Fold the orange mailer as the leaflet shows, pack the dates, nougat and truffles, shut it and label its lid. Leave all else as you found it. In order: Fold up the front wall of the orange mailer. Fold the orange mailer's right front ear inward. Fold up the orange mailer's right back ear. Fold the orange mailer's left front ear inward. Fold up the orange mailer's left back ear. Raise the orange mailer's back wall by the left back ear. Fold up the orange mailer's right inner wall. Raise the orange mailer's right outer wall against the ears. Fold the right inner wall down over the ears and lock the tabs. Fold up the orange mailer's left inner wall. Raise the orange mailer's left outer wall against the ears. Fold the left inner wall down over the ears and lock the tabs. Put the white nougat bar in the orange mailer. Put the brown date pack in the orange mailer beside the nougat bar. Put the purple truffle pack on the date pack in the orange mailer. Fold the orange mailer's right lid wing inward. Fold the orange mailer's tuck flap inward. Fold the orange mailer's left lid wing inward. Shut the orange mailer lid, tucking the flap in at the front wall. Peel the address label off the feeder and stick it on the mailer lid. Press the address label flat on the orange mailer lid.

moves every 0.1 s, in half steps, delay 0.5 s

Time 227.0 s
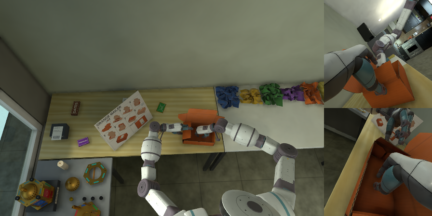C562 R572935425500600500404500527008t522538652i524579653m508554588e693864362 L541911425575565509435576497062t521503653i521395654m509445593e473890315

L495510504m500500497
L496510505t501493501i501505500
L496508505500500497500t501494500i501504500m500500498
L498508503t501494500i500504500
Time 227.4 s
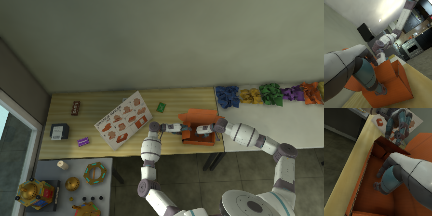C562 R572935425500600500404500527008t522538652i524579653m508554588e693864362 L540912425575565509435576497059t521503653i522402655m509445593e473890314

L499510504499500502500m500500499e493494502
L502510504499500514500t501494500i500504500
L506512505497500528500t501494500i501505500
L509516504497498535500t500494500
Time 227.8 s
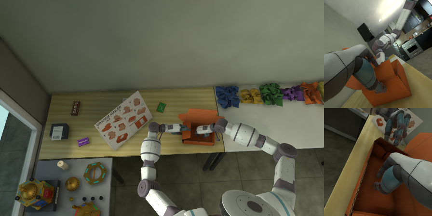C562 R572935425500600500404500527008t522538652i524579653m508554588e693864362 L539913425576565509435576497050t521497654i522406655m509445590e473890314

L511516506497498538500t500494499i500505499
L512516504497498538500t500494499i500505499
L511518506497498538500t500494500i500506500
L509518504495498536500t501494500i501505500
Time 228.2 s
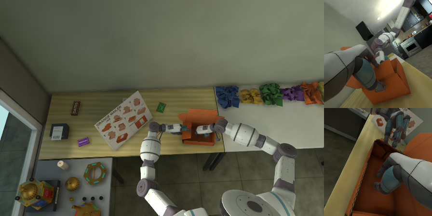C562 R572935425500600500404500527008t522538652i524579653m508554588e693864362 L540915425569572508428570497043t521491654i522411655m509445589e471888315

L509518504495498536500t501494500i501505500e484462521
L506518505497500535500t501494500i501506499e486462522
L504518505498500533500t501494500
L502518504498498526500i500505500
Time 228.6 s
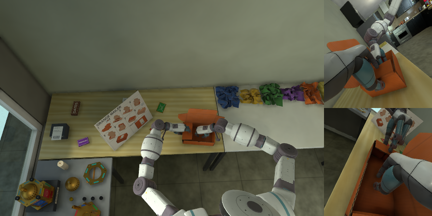C562 R572935425500600500404500527008t522538652i524579653m508554588e693864362 L541919425547588508412548494034t521485653i523416654m509445589e466882317

L499512504498498519500t500495500i500505500
L495512504498500513500
L492514504497500510500i501506499
L490518503498502509500t500497499
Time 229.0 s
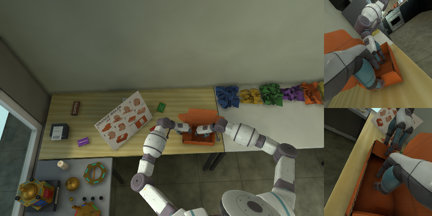C562 R572935425500600500404500527008t522538652i524579653m508554588e693864362 L542922425524597506403524493026t521480653i524421654m509445589e464875321

Rt500497501 L488520503498504509500i501506498
Rm500500499 L486522502498506506500
Ri500502501 L483524502496508505500t500499500
Rt500497501 L482526501496508505500
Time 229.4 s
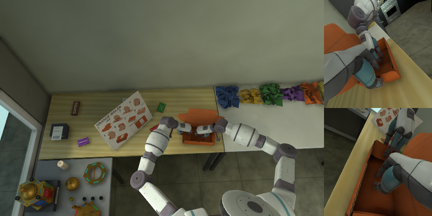C562 R573935425500600500404499527008t522539652i523579653m508554588e693864362 L542923425513599505401514492024t521477653i523420655m509445589e463872323

Rm500500499 L481526498498510506500
L483526500
L486526499i502514498
Rt500496501
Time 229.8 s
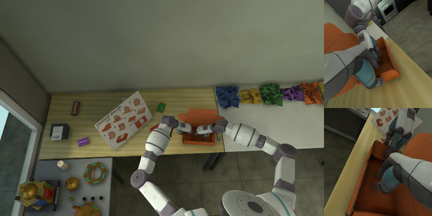C562 R573935425499600500404499527008t522539652i523579653m508554588e693864362 L541923425511599505401511496024t522474652i522415655m509445589e464871324

Rm500500501
hold
Ri500503501
Rm500500501
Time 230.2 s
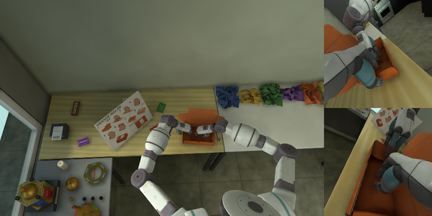C562 R573935425499600500404499527008t522539652i523579653m508554587e693864362 L540923425511599505401511500025t522474653i522412656m509445589e464870325

hold
Rm500500501
Rm500500501
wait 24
L492520501497498500500i502515498
L495512504498494493500i501509498m500500501
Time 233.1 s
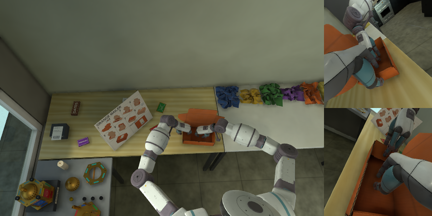C562 R573935425499600501404499527008t522539652i524579653m509554589e693864362 L539923425511599505401511500026t522474653i522411656m509445589e464870325

L496504505499490492500i500501499m500500503
L501498506500490490500t500500501i500497499
Ri499503501 L508496506500494490500i500496499m500500503
Rm500500499 L514500505500496487500
L512504504t500499500i500497500
hold
Li499499500
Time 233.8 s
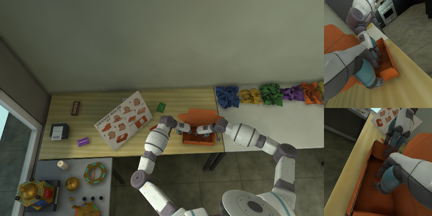C562 R572935425499600500404499527008t522538652i524579653m509554589e693864362 L540923425516599505401516495025t522474653i522413655m509446591e463873322

Lt500498499i499500500
hold
Lt500497499
Lt500494499i500505499m500500499
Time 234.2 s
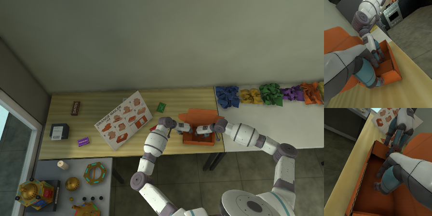C562 R572935425500600500404500527008t522538652i524578653m509554588e693864362 L542921425522597506403522492028t522476654i522409654m509446593e463874321

Lt500489499i501510499m500501496
L500506503t500490499i501508499
L502508501t500495500i500503500m500500496
L503508502m500500496
hold
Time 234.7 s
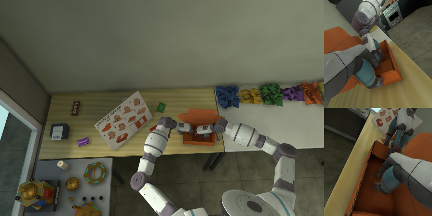C562 R572935425500600500404500527008t522538652i524578653m509554588e693864362 L542922425522597506403522492028t522475653i522408655m509446593e464874321

Li500499500m500500496
Lt501497499i500498500m500499497
L503508502499500504500t501494499i499500500m500499500
L506508502498500509500t501492499i500504500m500500502
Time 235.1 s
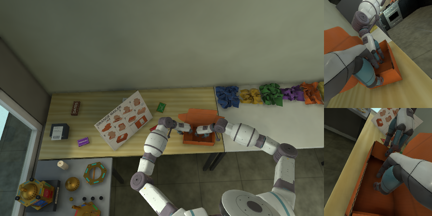C562 R572935425500600500404500527008t522538652i524578653m509554588e693864362 L542922425522597506403522492020t521471653i523415654m509446588e463874321

L508508503498500513500
L506510505498500516500t502492499m500500502e499482514
L505510504498500516500t502491498i500503499e498480513
L503512502498500516500t502490498i500504499
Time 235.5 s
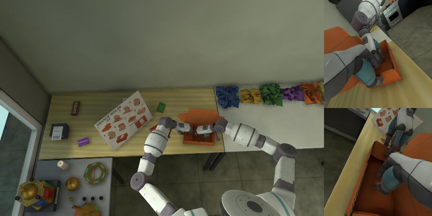C562 R572935425500600500404500527008t522538652i524578653m509554588e693864362 L542922425522597506403522492022t521471653i522413654m509446584e463874321

L502512501498500513500t502488498i501506499
L502510501498500509500i501507499m500500499
L500510503498500506500t502488498i501507499
L500510503499500504500t503487498i501507499
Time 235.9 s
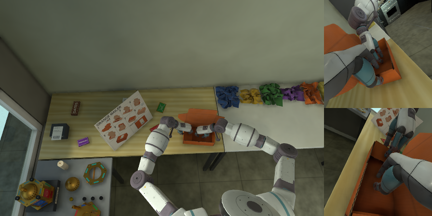C562 R572935425500600500404500527008t522538652i524578653m509554588e693864362 L542922425512599505401512492019t521470653i523416654m509446586e463871324

Lt503486497i501507498m500500499
L503510502499498502500t503486497i501507498
Lt503485496i501508498m500500499
Lt504484496m500500499
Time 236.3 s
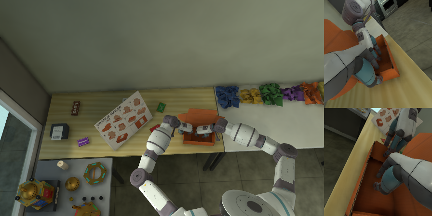C562 R572935425500600500404500527008t522538652i524578653m509554588e693864362 L541923425503600504400504492013t521466652i523420654m509446586e463869326

Lt504484496m500500499
Lt504483495i501506498m500500499
Lt504482495i501506498
Lt504482495i501507498m500499499
